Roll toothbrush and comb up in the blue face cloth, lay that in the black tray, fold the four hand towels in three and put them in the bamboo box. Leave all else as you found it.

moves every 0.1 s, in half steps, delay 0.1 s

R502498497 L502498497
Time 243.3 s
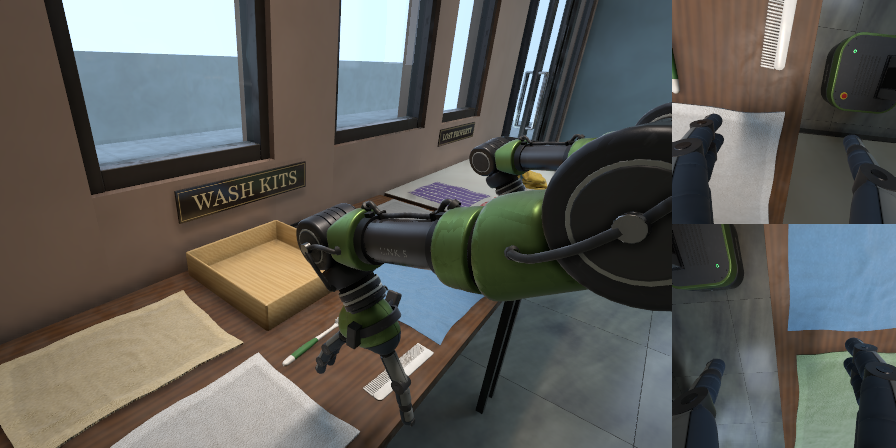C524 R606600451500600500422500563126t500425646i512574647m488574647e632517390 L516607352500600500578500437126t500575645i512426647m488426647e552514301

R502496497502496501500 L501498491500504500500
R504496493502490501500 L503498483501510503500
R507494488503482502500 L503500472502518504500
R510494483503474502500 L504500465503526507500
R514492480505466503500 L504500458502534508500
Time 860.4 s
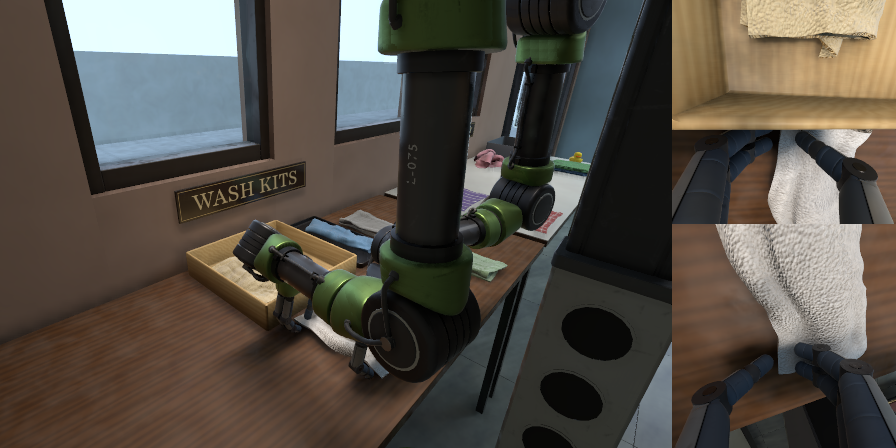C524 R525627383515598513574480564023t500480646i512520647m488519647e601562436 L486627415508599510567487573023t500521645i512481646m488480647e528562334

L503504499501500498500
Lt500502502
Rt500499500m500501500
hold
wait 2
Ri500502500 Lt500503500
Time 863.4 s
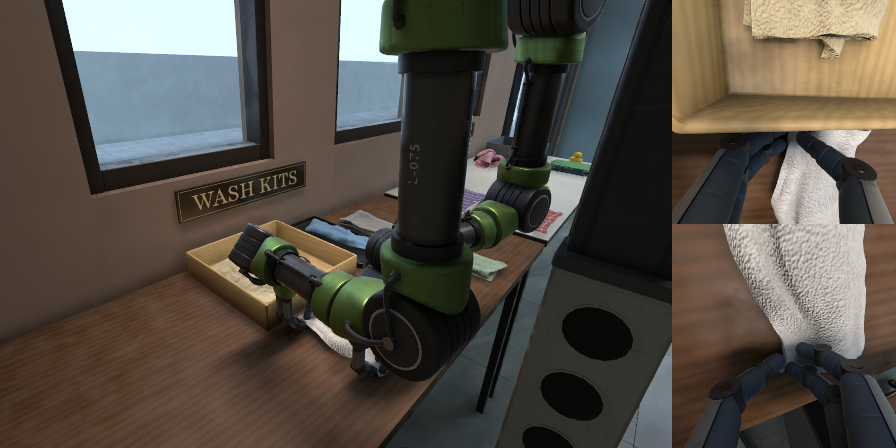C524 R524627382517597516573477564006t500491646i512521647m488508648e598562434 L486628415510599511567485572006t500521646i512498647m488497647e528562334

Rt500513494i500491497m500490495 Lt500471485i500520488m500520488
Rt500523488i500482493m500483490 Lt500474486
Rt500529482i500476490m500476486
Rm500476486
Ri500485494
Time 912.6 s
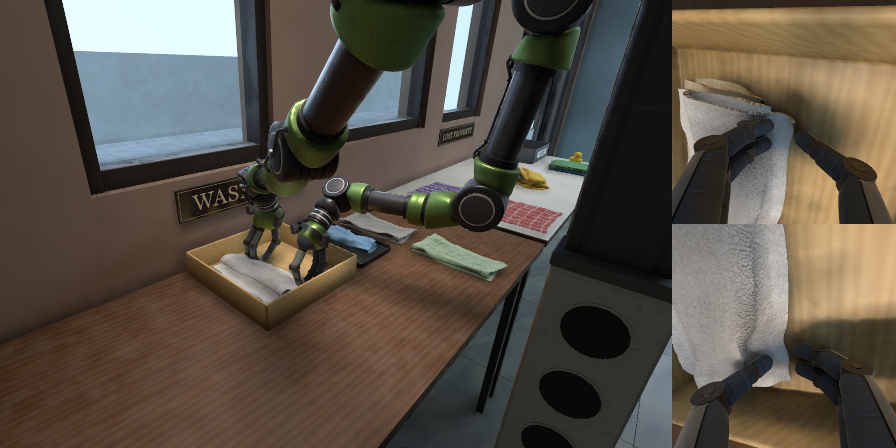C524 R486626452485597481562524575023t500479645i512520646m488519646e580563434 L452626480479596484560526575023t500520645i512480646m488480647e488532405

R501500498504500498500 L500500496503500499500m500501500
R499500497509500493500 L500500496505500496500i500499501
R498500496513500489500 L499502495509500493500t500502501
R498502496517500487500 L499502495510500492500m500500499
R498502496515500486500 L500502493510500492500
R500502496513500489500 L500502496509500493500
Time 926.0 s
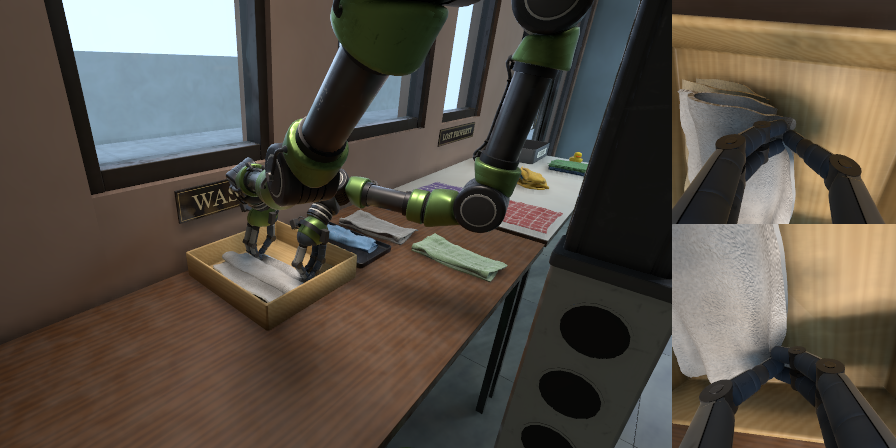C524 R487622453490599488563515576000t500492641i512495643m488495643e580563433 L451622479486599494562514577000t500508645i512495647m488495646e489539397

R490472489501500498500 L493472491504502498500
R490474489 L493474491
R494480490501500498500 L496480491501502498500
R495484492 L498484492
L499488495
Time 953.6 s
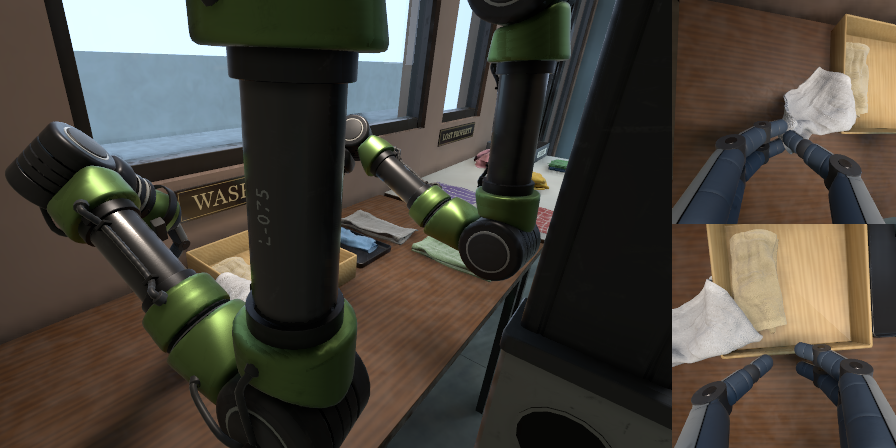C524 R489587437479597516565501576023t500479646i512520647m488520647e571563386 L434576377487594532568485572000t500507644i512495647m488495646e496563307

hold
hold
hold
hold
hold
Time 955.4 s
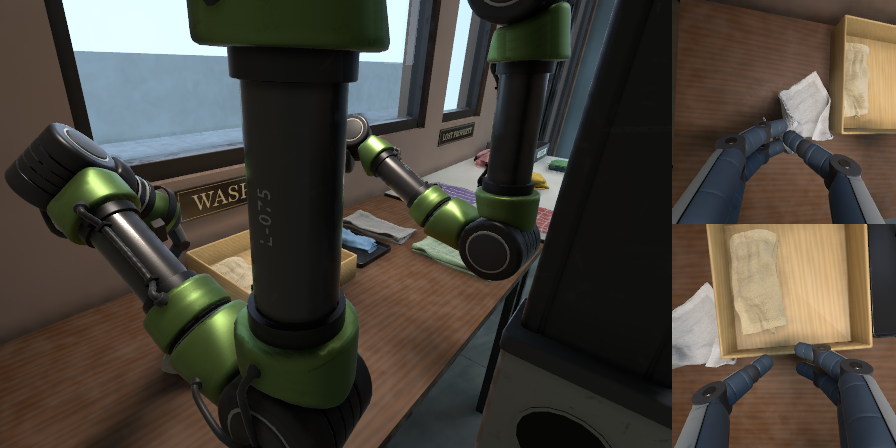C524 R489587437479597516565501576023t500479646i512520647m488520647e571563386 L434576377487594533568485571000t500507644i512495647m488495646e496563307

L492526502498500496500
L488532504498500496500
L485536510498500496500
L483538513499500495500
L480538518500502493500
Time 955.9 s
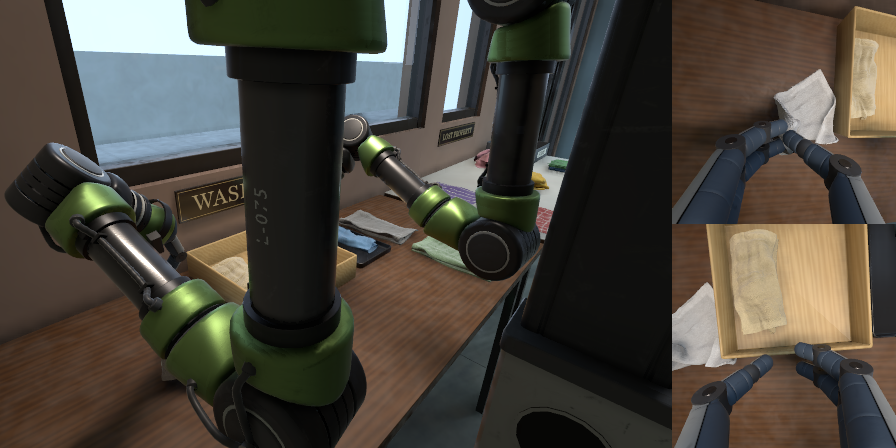C524 R489587437479597516565501576023t500479646i512520647m488520647e571563386 L431583379489594531568484572000t500507644i512495647m488495646e495563307

L475538522500502493500
L473536526501502494500
L472534528502500492500
L471534529502500492500i500522487
L471534529501502491500
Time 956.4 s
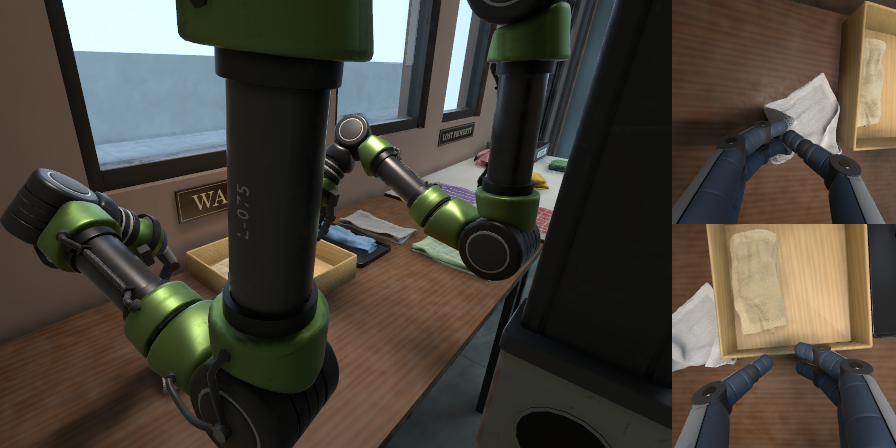C524 R489587437479597516565501576023t500479646i512520647m488520647e571563386 L425591384495595532567479571000t500507644i512495647m488495646e489563311

L471532529501502491500
L472532528501502491500
L472532528501500491500
L471534529502500492500
L473532530502502492500
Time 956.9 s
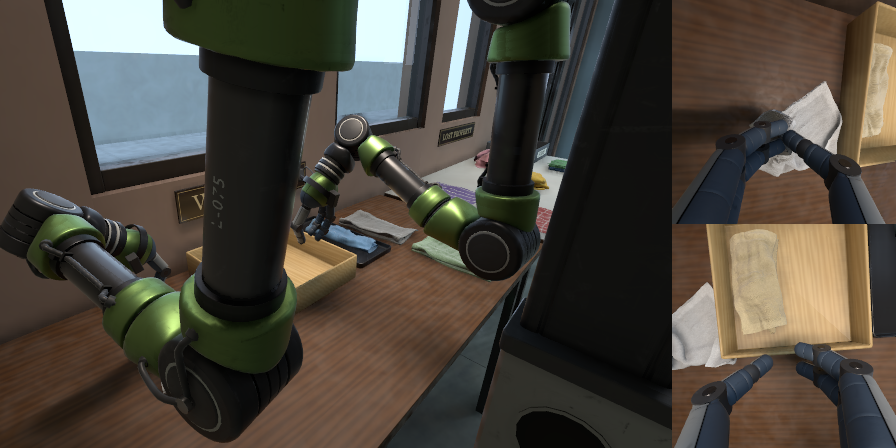C524 R489587437479597516565501576023t500479646i512520647m488520647e571563386 L418599391503595532566474570000t500507644i512495647m488495646e478562317

L473532530502502492500
L472530532502502492500
L472532532502500492500
L472532532502500492500
L472532532502500492500
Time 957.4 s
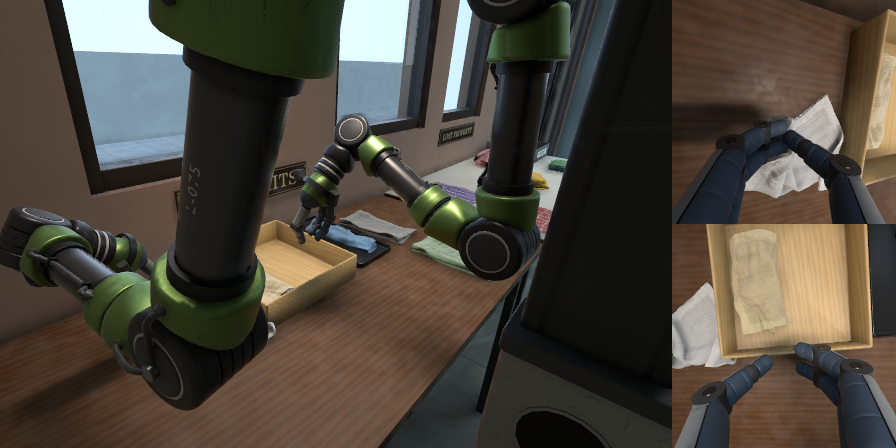C524 R489587437479597516565501576023t500479646i512520647m488520647e571563386 L413606398509594534565469569000t500507644i512495647m488495646e471560322

L472530532502500492500
L472530532502500492500
L472530532502500492500
L472530532502502492500
L473528533502502492500
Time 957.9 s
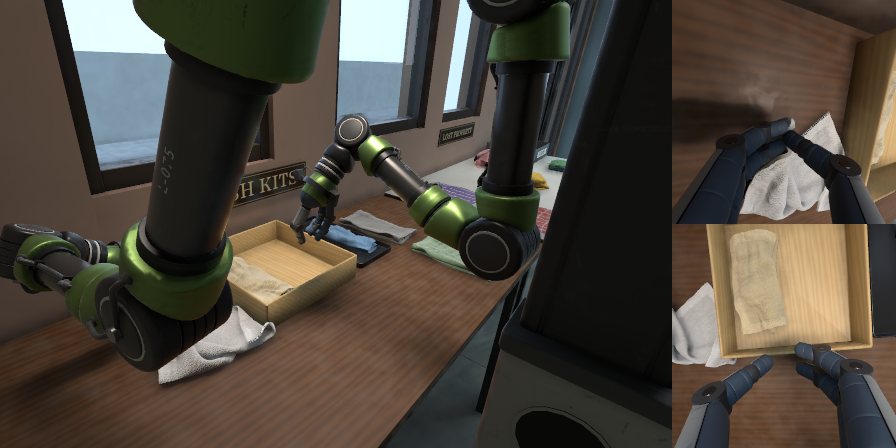C524 R489587437479597516565501576023t500479646i512520647m488520647e571563386 L406613405516592535563463568000t500507644i512495647m488495646e460556328

L473526533502500492500
L475524530501500494500
L476520528501500494500
L479516523
L484512519502500497500
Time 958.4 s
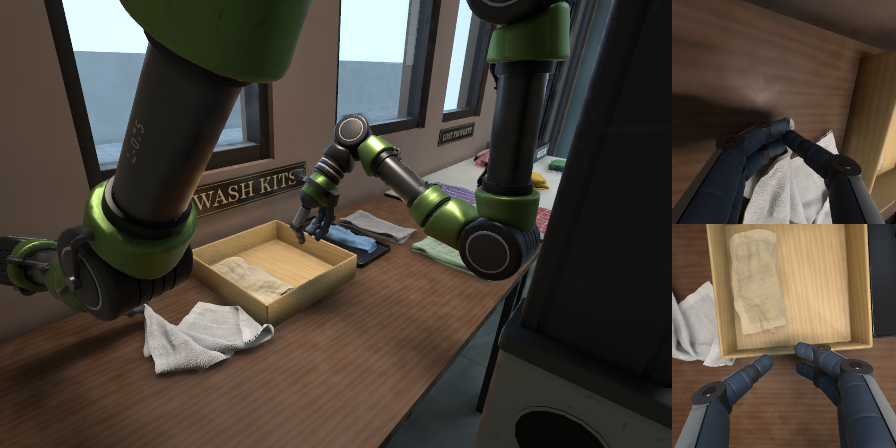C524 R489587437479597516565501576023t500479646i512520647m488520647e571563386 L400619412522591536561459567000t500507644i512495647m488495646e448547336

L491508511
hold
hold
hold
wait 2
R499500497
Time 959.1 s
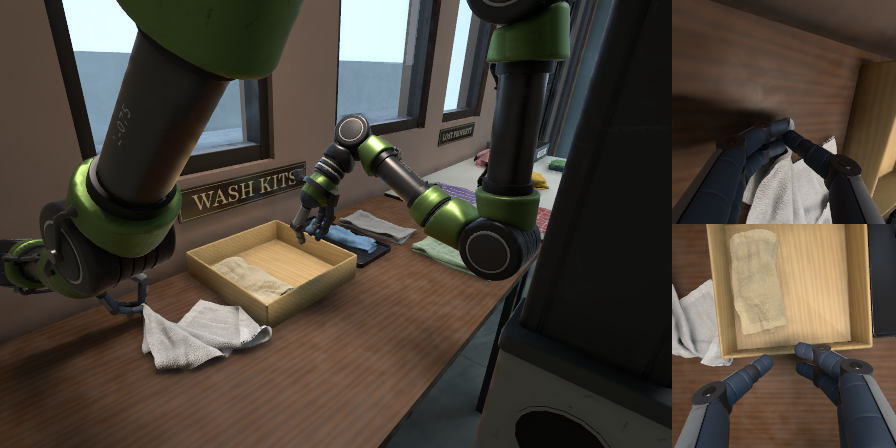C524 R489587437479597516565501576023t500479646i512520647m488520647e571563386 L398621414522590537561458567000t500507644i512495647m488495646e442542340

R490502489
R478506478
R467510466500502500500
R458512457
R449514449498504499500
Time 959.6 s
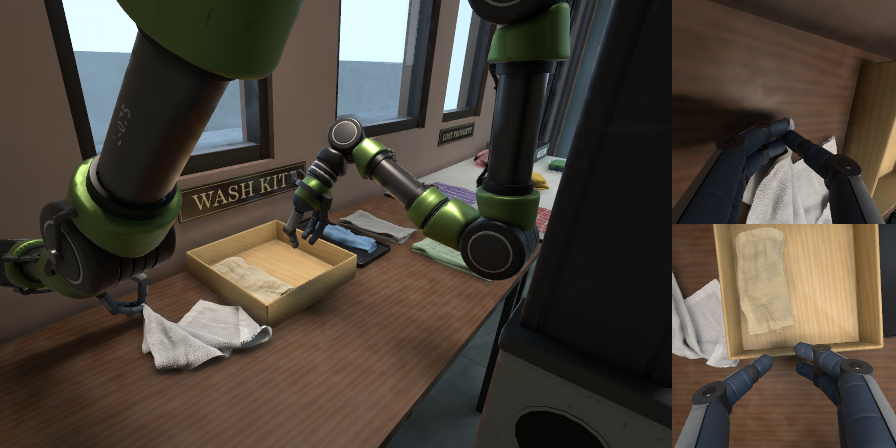C524 R483589432480597516565501576023t500479646i512520647m488520647e571563387 L398621414522590537561458567000t500507644i512495647m488495646e442542340

R443516443497504501500
R438518440497504501500
R437518437
R437518437499504502500
R437520437
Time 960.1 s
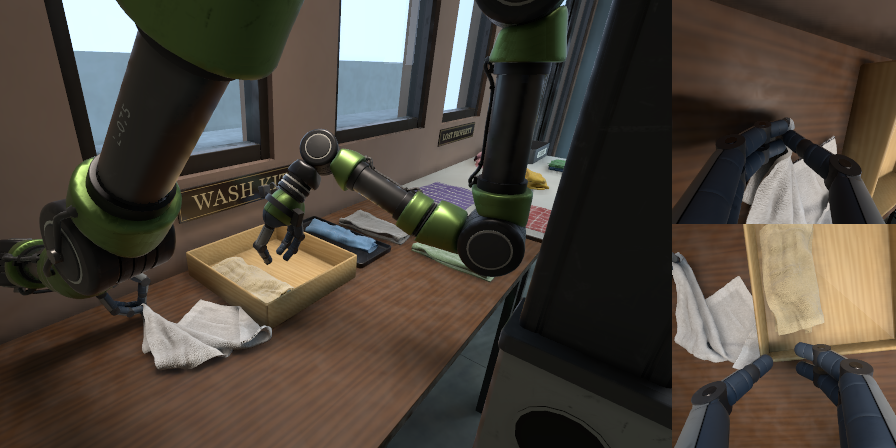C524 R471592421481597516567501574023t500479646i512520647m488520647e570563391 L398621414522590537561458567000t500507644i512495647m488495646e442542340

R436522439497504501500
R436524439498504499500
R437528442500504500500
R437530442502504501500
R436534443502504501500
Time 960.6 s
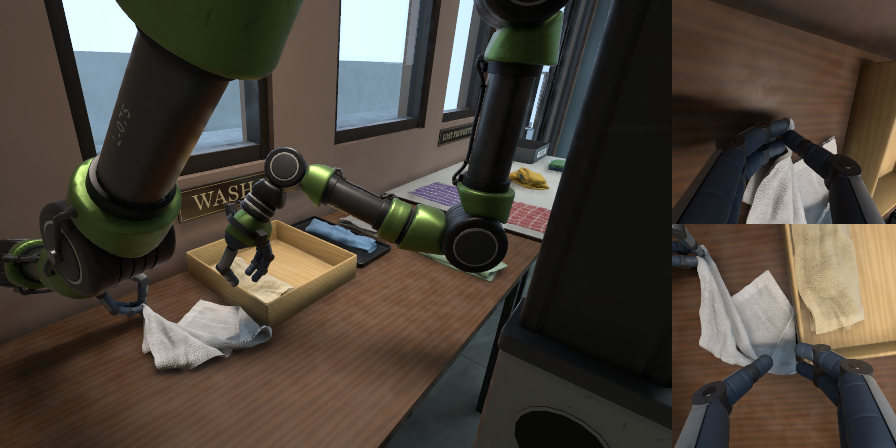C524 R457598408482597516569501572023t500479646i512520647m488520647e563563394 L398621414522590537561458567000t500507644i512495647m488495646e442543340

R439536443501504498500
R439536445501504498500
R441534446503504499500
R445530451502504501500
R450528454502504501500
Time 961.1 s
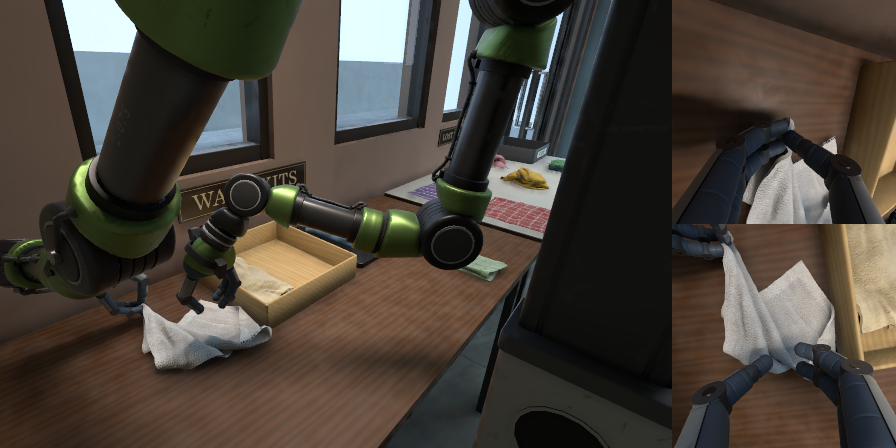C524 R443606396484597518572499570023t500479646i512520647m488520647e552563395 L398621414522590537561458567000t500507644i512495647m488495646e442543340

R460524462
R467520469500502500500
R481512482
R492504490
hold
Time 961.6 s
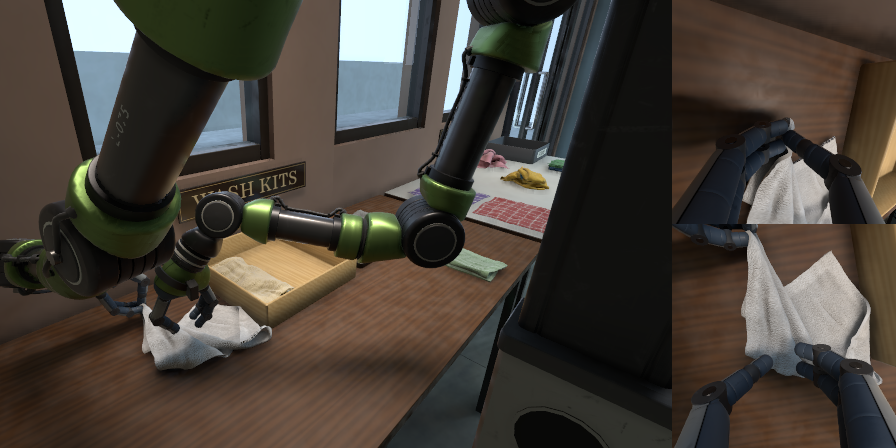C524 R435611389485597519573498568023t500479646i512520647m488520647e543561394 L398621414523590537561458567000t500507644i512495647m488496646e442543340

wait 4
R503498502
hold
hold
hold
R498504496
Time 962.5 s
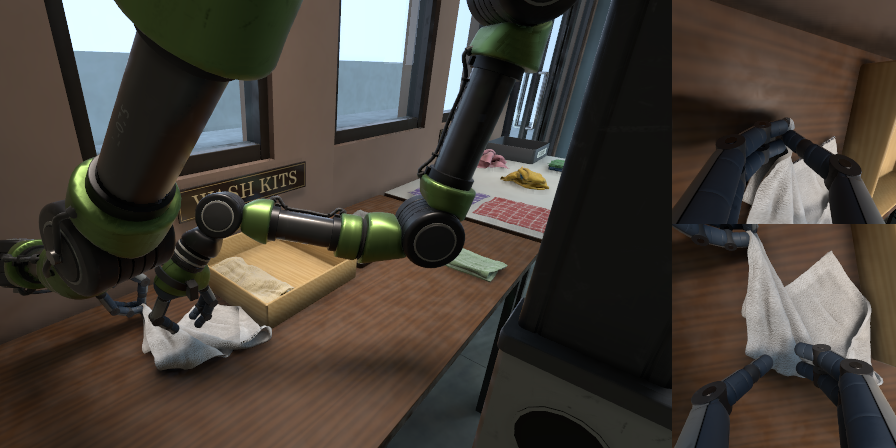C524 R435611389485597519573498568023t500479646i512520647m488520647e543561394 L398621414523590537561458567000t500507644i512495647m488496646e442543340

R490508494501500498500
R483512490499498497500 L503496499501500498500
R478514487500498496500
R474516485499496495500 L501496498504500498500
R471518485500496493500 L501496498504500498500
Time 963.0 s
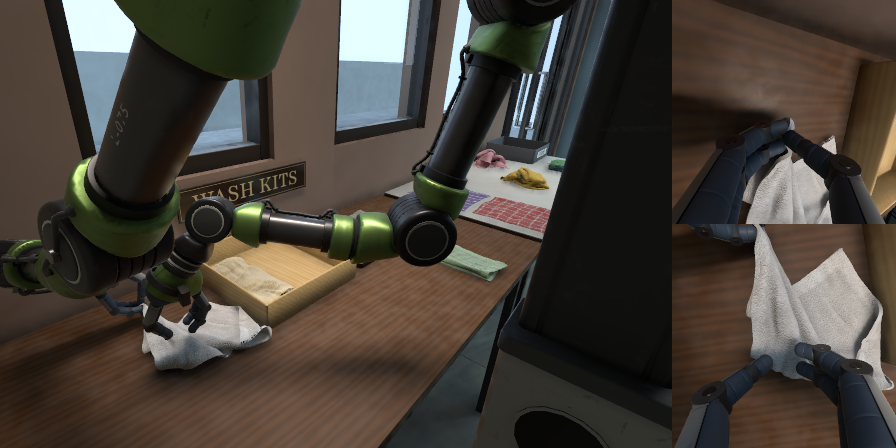C524 R432613387486597519572497569023t500479646i512520647m488520647e539561393 L398621414523590537561457567000t500507644i512495647m488496646e442542340

R471520485500496493500 L501494498504500498500
R471522483500496493500 L503494499502502497500
R474522485500498493500 L503494499502502497500
R479524488501498491500 L503496499504500498500
R485526491502498489500 L503496499504500498500
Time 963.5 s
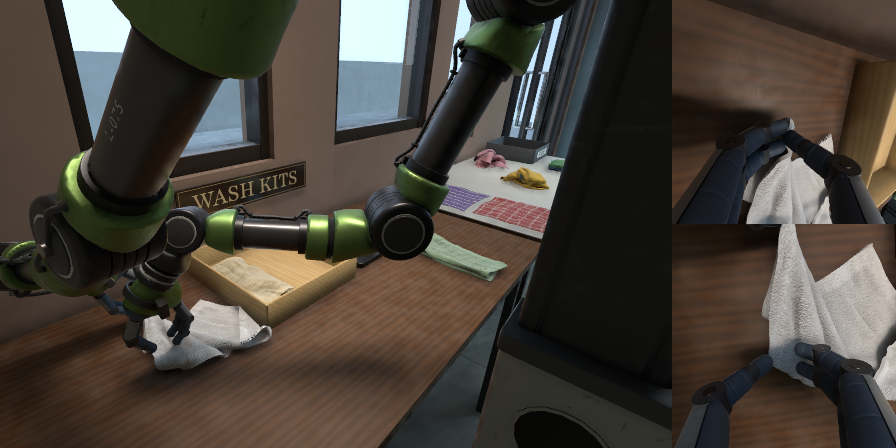C524 R425618384492598519570492571023t500479646i512520647m488520647e529557392 L398620414526588539560454565000t500507644i512495647m488496646e440541340

R488528493505500487500 L504496498504500498500
R493528496507500488500
R497524498507500488500 L501496498504500498500
R500520500505500491500
R501516498504500493500 L503496499
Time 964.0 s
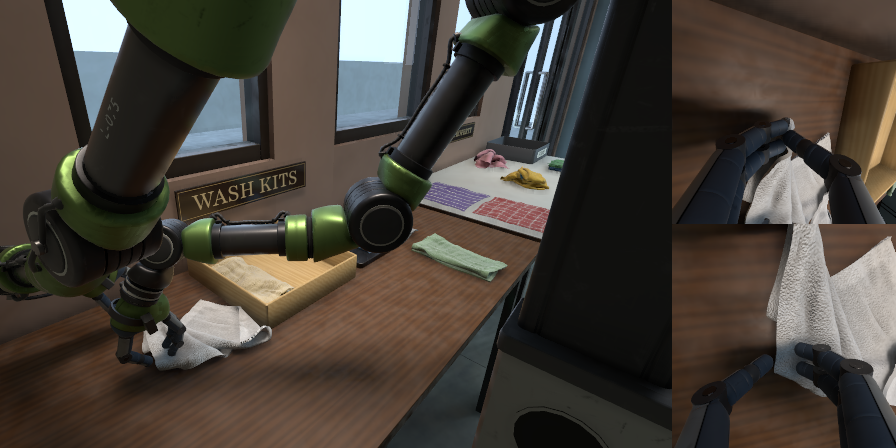C524 R423625382502597523569482570023t500479646i512520647m488520647e519553390 L398620414527587542559450564000t500507644i512495647m488496646e438540341

hold
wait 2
R502498501
L503496499
R502500501
R502502501
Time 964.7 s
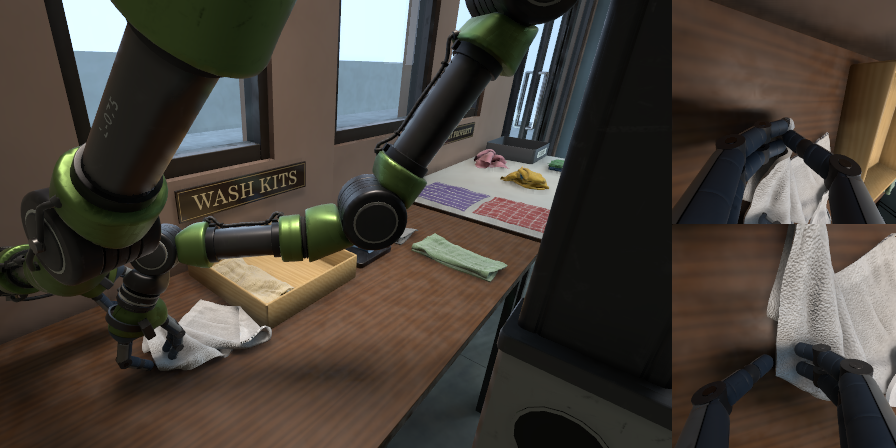C524 R423626382503597524568480570023t500479646i512520647m488520647e518552390 L398620414528587542559450564000t500507644i512495647m488496646e438540340

R502504501
R503504502
R503504502
R503506502
R503506502
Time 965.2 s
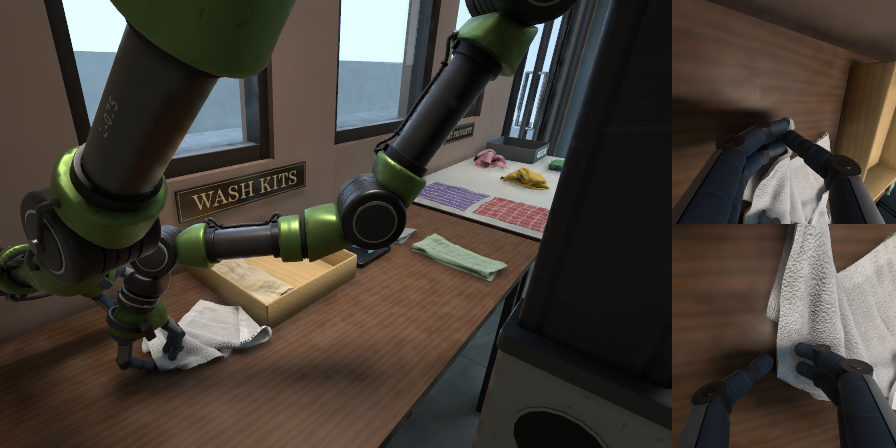C524 R422627383503597524569480570023t500480645i512520647m488520647e517552390 L398620414528587542559450564000t500507644i512495647m488496646e438540340

Rt500499500
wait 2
R505504503498500499500t500498501
R505504503496500500500
R505506503492500498500
R505506503491500499500
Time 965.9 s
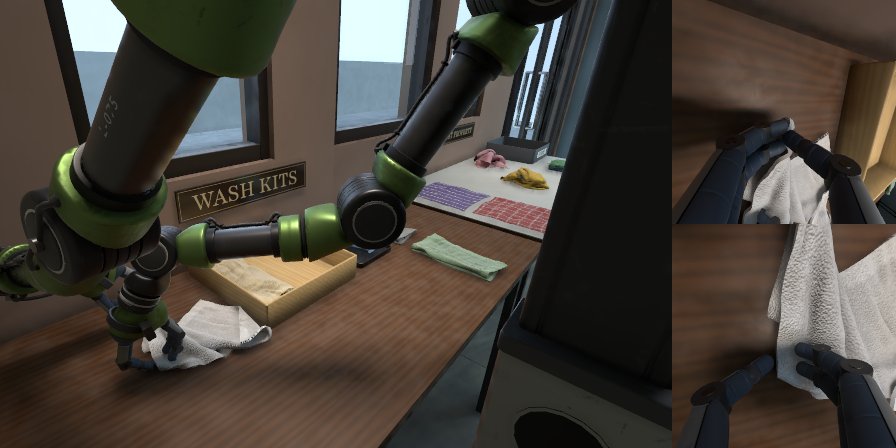C524 R422627383503597522568482571023t500480645i512520647m488520647e517552390 L398619414528587542559450564000t500507644i512495647m488496646e438540340

R505504503489498498500t500497502
R505504503491498499500
R505506503491498499500
R505506503496500500500t500496501
R506504501
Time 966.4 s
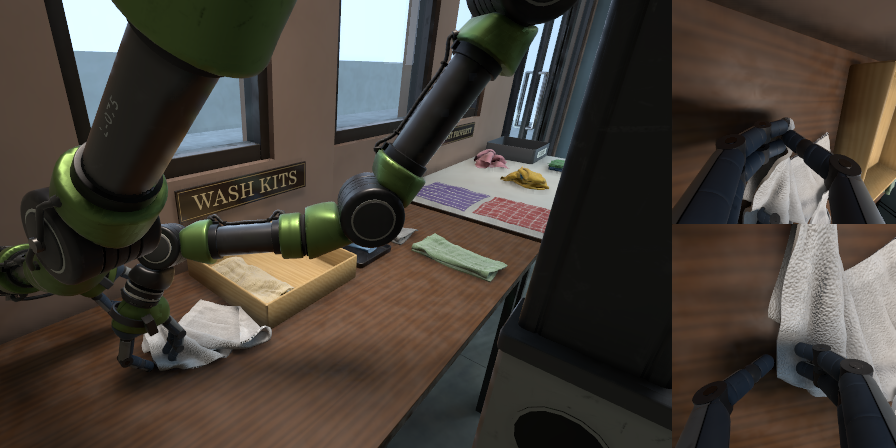C524 R422628383503599515568487573022t500480646i512520647m488520647e517552392 L398619414528587542559450564000t500507644i512495647m488496646e438540340

hold
R504504500t500496501
Rt500496501
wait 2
Rt500504501i500494500m500495500
Rt500505500
Rm500494500
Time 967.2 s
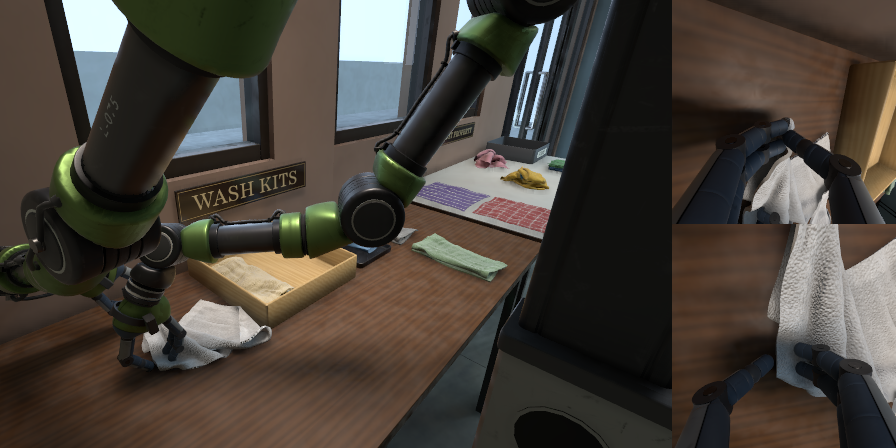C524 R422628383503599514568488572018t500482646i512517647m488517647e517552392 L398620414528587542559450564000t500507644i512495647m488496646e438540340

Rt500506500i500494500m500494500
Rt500505500i500494500m500494500
Rt500505500i500494500m500494500
R506504501t500505500i500494500m500494500
R504504500t500505500i500494500m500494500
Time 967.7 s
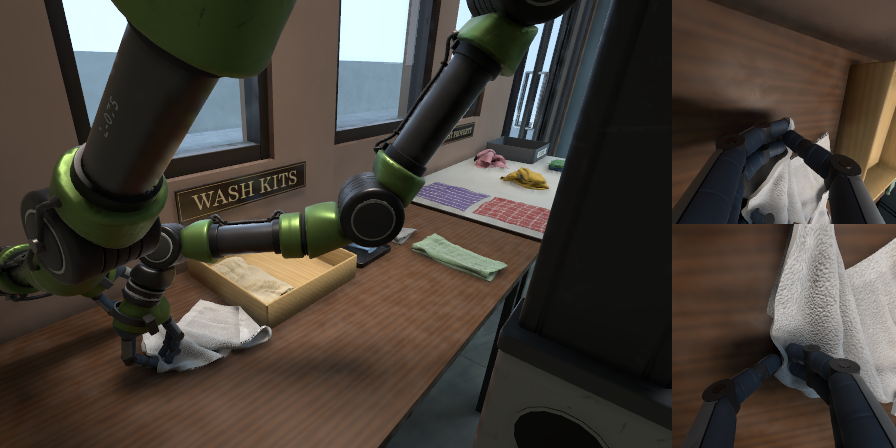C524 R423628383503599514568487572006t500488646i512510647m488512647e517552392 L398619414528587542559450564000t500507644i512495647m488496646e438540340

Rt500506499i500494499m500498499
R503506499t500506499i500493499
Rt500502499i500495499m500497499
R504504500t500512494i500490495m500488496
Rt500522487i500481490m500479491
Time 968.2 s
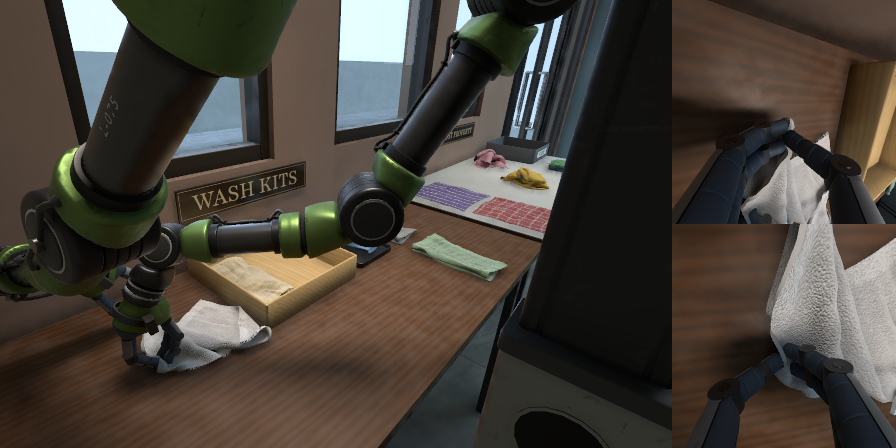C524 R422628383503599515568487572002t500491646i512507648m488512647e517552392 L398619414528587542559450564000t500507644i512495647m488495646e438540340

Rt500529481i500476486m500474487
hold
Rt500527483
R503504499
hold
hold
R504506500
hold
R504504500
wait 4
R509496501499500502500 L503492499497500501500
R512484503496500502500 L503488499495500504500
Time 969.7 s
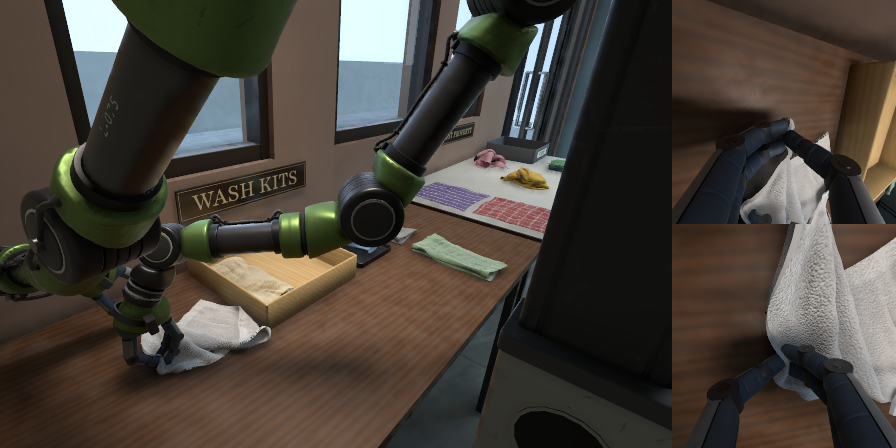C524 R423628383503599515568487572000t500493644i512505646m488509646e517552392 L398619414528587542559450564000t500507644i512495647m488495646e438540340

R519472504494500506500 L503482499490500508500
R520462505491500507500 L504478500488500512500
R526454506490500508500 L506472501486500512500
R526448506490498508500 L506466501484498511500
R528444507490498508500 L507460504483498513500
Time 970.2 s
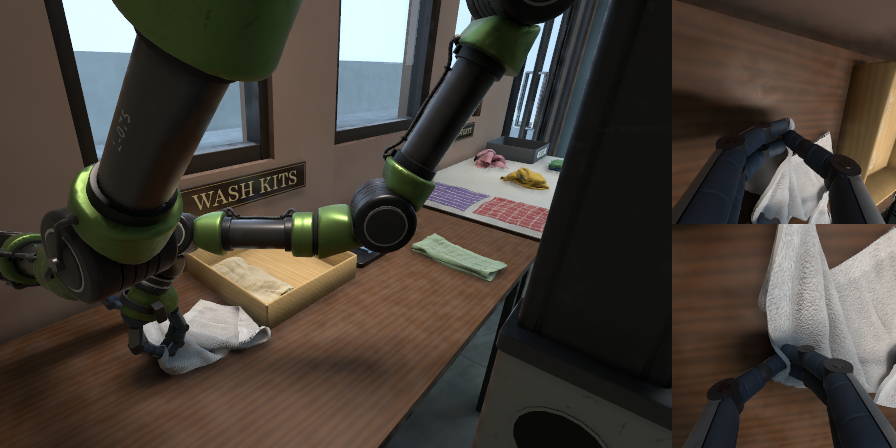C524 R426622384500599510568493573000t500493644i512505646m488509646e524555393 L398616414523591536561458567000t500507644i512495647m488495646e444544339

R526444511490498508500 L508456507486498512500
R528444512490496506500 L509452512486498512500
R528444512490496506500 L511448516487498511500
R528442512490496506500 L512444519487498511500
R528444512490496506500 L512442519487500511500
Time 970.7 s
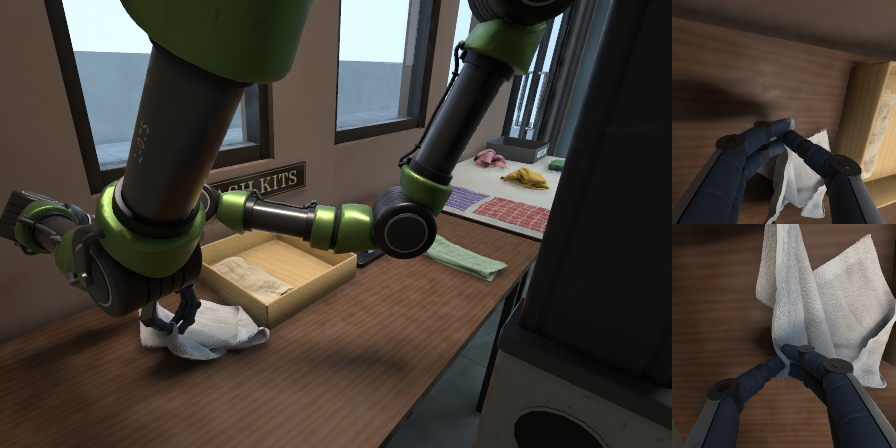C524 R431610386493600503566502575000t500493644i512505646m488509646e533559395 L399607415514596525563472572000t500507644i512495647m488495646e450548339

R526444511491496504500 L513440517488500512500
R527444509491496504500 L510440518489500510500
R524444507492498502500 L509440517493498508500
R521442508493498503500 L507438516495498504500
R518442506495500501500 L505438515497498505500
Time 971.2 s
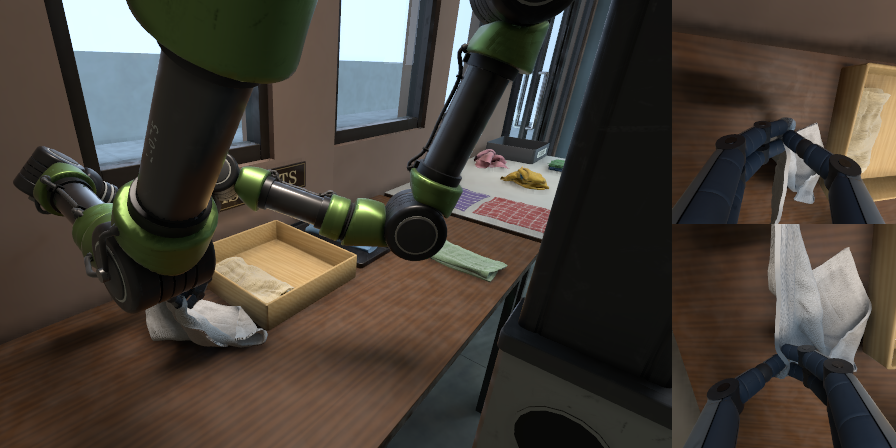C524 R435597389489599496564510576000t500493644i512505646m488509646e538560397 L402595418507598516565483574000t500507644i512495647m488495646e453549341

R518442506495500501500t500526484 L505438515497500505500
R516440505495500501500 L504438516497500505500
R516440505495498501500 L504438516
R517440503495498501500 L502438515498498503500
R515440502495498501500 L503436514498498503500
